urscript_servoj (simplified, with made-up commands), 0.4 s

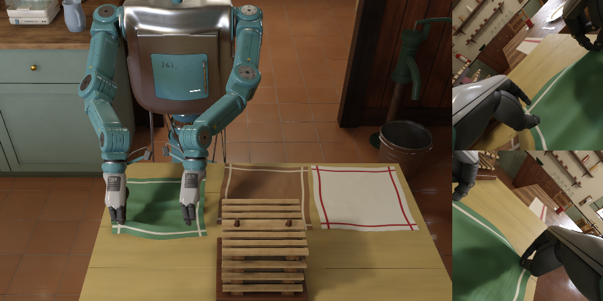R joints 79 3 -49 39 27 -62 31, 743 -121 835, 0 0 -100, 100 -3 0, 0, tips 15 41 122, 17 54 124, 7 45 63. L joints 87 1 -75 36 47 -57 40, 733 63 838, 0 0 -100, -100 3 0, 15, tips 15 -26 125, 15 -68 125, 7 -43 74. Torso joints 228. Base. Camera 1622 161 1779, -78 0 -62, 0 100 0
right: servoj([1.3810, 0.0534, -0.8517, 0.6786, 0.4750, -1.0791, 0.5430])
right: rq_move(255)
right: set_thumb([0.015, 0.041, 0.122])
right: set_index([0.017, 0.054, 0.124])
right: set_middle([0.007, 0.045, 0.063])
left: servoj([1.5211, 0.0099, -1.3165, 0.6314, 0.8264, -0.9903, 0.7044])
left: rq_move(215)
left: set_thumb([0.015, -0.026, 0.125])
left: set_index([0.015, -0.068, 0.125])
left: set_middle([0.007, -0.043, 0.074])
set_torso([0.228])
set_base([0.000, 0.000, 0.0000])

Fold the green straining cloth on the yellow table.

right: servoj([1.3813, 0.0525, -0.8516, 0.6758, 0.4756, -1.0778, 0.5419])
right: set_thumb([0.019, 0.064, 0.111])
right: set_index([0.021, 0.031, 0.112])
left: servoj([1.5186, 0.0024, -1.3125, 0.6025, 0.8317, -0.9746, 0.6850])
left: rq_move(231)
left: set_thumb([0.015, -0.029, 0.123])
left: set_index([0.015, -0.065, 0.124])
set_base([0.000, 0.000, 0.0001])
